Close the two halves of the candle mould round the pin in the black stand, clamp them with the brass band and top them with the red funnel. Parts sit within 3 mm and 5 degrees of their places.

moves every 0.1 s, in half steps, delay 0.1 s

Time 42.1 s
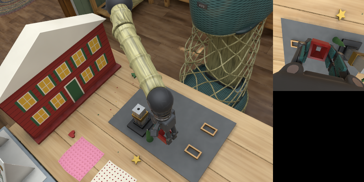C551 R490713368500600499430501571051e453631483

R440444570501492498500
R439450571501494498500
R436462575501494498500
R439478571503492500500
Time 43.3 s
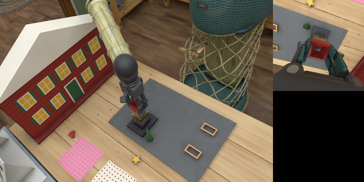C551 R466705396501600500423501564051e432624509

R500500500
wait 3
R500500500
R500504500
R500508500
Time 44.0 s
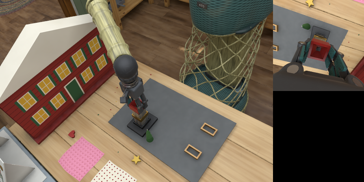C551 R465705396501600500423501564051e432624509

R500508500
R502508501
R502508501
R500510500
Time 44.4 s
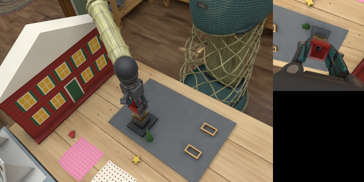C551 R466707396500600500423501564051e432625509

R500508500
R501508498
R503508500
R502508501
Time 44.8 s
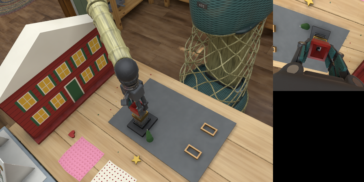C551 R466709396500600500423501564051e432627509

R500508500
R500508500
hold
hold
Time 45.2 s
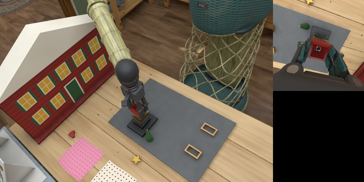C551 R465711396500600500423500564052e432627509

R500500500
hold
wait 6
R500500500500500500528
hold
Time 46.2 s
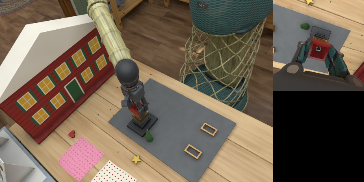C551 R465711396500600500423500564052e432627509

hold
hold
hold
R502488501
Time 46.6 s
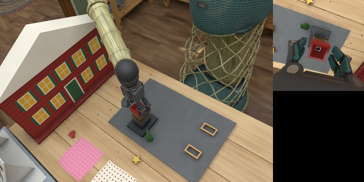C551 R465711396500600500423501564080e432627509

R502472501
R505448504
R509428511
R516426519
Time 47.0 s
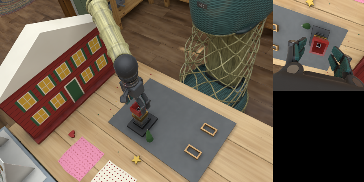C551 R466700397500600499424501564080e432621511

R523440528
R523456528
R517472523
R511484515
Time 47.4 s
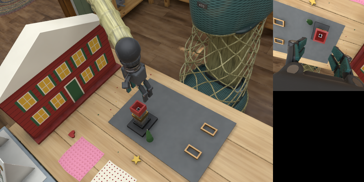C551 R471690403500600499423501564080e431615515

R508494506
R506498502
hold
hold
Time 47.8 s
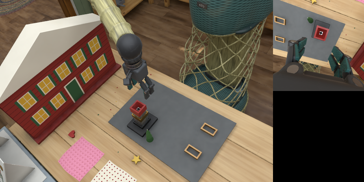C551 R472689404500600500423501564080e431614516

R500500500
hold
R500500500
hold
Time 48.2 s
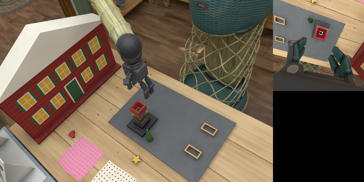C551 R472689404500600500423501564080e431614516

hold
hold
hold
hold
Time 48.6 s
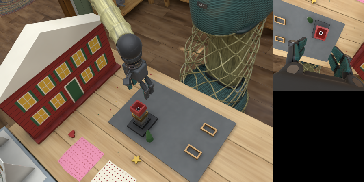C551 R472689404500600500423501564080e431614516

done
